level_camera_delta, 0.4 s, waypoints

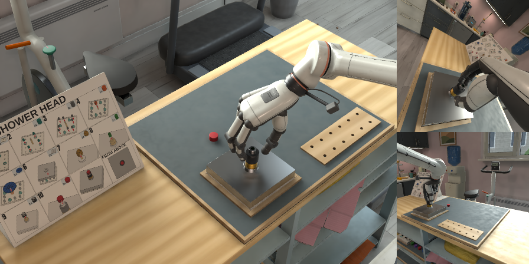R 144 1031 1006, -13 99 -4, -95 -13 -29, 45, tips 22 34 176, 34 100 178, 9 101 178, -14 57 94, -30 55 85. Base. Camera 2008, 0 69 72, 100 0 0

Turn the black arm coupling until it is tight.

R487501486500500500501t500501500i500500500m500500500r500500500l500500500 B500500500
